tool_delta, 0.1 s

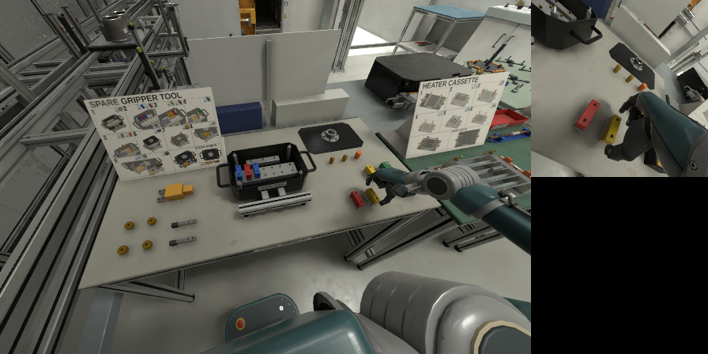R 384 526 340, -1 100 0, -22 -1 98, 45, tips 15 5 124, 15 88 125, 6 43 74, -10 40 66, -22 39 60. Base. Head -17 52. Camera 1422, 0 79 61, 100 0 0

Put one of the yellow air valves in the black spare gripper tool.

R500499516500500500492t500506500i500494500m500500500r500500500l500500500 B500500500
